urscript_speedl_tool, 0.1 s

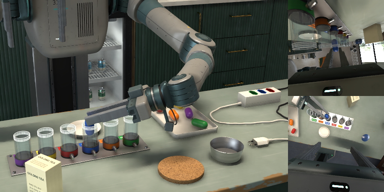R -284 311 1132, 0 100 0, -89 0 -46, 128. L -133 500 1044, -94 34 5, -5 0 -100, 24. Camera 606, 1 38 92, 100 -2 0

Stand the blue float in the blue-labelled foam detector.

speedl(in_tool([0.000, 0.000, 0.000, 0.00, 0.00, 0.00]), a=5) # right
rq_move(0) # right
speedl(in_tool([0.000, 0.000, 0.000, 0.00, 0.00, 0.00]), a=5) # left
rq_move(255) # left
